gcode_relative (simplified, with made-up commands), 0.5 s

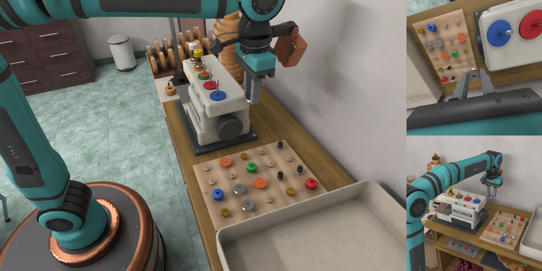R 632 -239 191, 0 0 -100, 22 97 0, 26. Camera 300 -634 530, 32 67 -67, 87 -49 -8

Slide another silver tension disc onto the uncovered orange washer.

G91 G1 X-13.7 Y103.8 Z36.9 A0.0 B0.0 C0.0 S0.0
